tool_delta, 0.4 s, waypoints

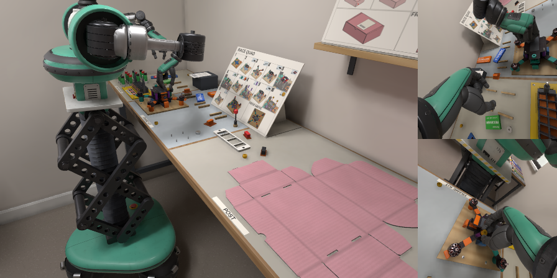R -202 401 1294, 0 100 0, -94 0 -35, 10, tips 14 33 124, 23 58 125, 6 58 124, -10 40 64, -21 40 57. L -272 310 1553, 0 100 0, -92 0 39, 21, tips 15 -22 125, 15 -72 125, 6 -43 74, -10 -40 66, -22 -39 60. Base. Camera 494, 0 47 88, 100 1 0

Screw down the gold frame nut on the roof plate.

R501498500500499598490t502507498i499494498m500498499r500500495l500500497 L501499500500500500501t500500500i500500500m500500500r500500500l500500500 B500500500
